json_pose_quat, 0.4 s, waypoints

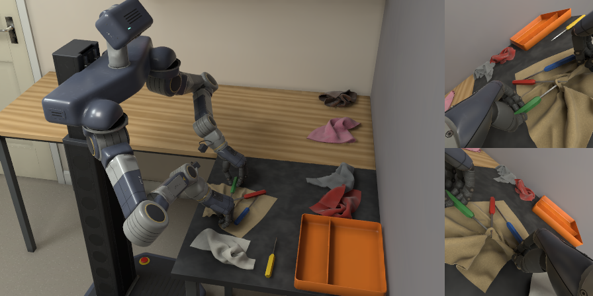R 376 -52 16, 0 10 -100, 96 27 3, 0, tips 20 47 123, 22 60 128, 5 38 120, -12 47 121, -28 49 109. L 361 147 27, 5 -11 -99, -100 3 -5, 11, tips 17 -33 124, 22 -60 126, 4 -58 125, -13 -57 122, -27 -55 109. Base. Camera 761 -1295 1129, -25 81 -54, 96 29 -1
{"right": {"position": [0.376, -0.052, 0.016], "rotation": [0.029, -0.603, -0.796, -0.041], "gripper": 0.000, "thumb": [0.020, 0.047, 0.123], "index": [0.022, 0.060, 0.128], "middle": [0.005, 0.038, 0.120], "ring": [-0.012, 0.047, 0.121], "little": [-0.028, 0.049, 0.109]}, "left": {"position": [0.361, 0.147, 0.027], "rotation": [0.019, 0.694, -0.717, 0.057], "gripper": 0.011, "thumb": [0.017, -0.033, 0.124], "index": [0.022, -0.060, 0.126], "middle": [0.004, -0.058, 0.125], "ring": [-0.013, -0.057, 0.122], "little": [-0.027, -0.055, 0.109]}, "base": [0.000, 0.000, 0.000]}

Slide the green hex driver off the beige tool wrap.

{"right": {"position": [0.377, -0.056, 0.015], "rotation": [0.026, -0.605, -0.795, -0.038], "thumb": [0.021, 0.082, 0.101], "index": [0.018, 0.024, 0.112]}, "left": {"position": [0.363, 0.175, 0.029], "rotation": [0.017, 0.695, -0.717, 0.055], "gripper": 0.000, "thumb": [0.012, -0.074, 0.103], "index": [0.019, -0.035, 0.115], "middle": [0.005, -0.046, 0.119], "ring": [-0.012, -0.052, 0.120]}}
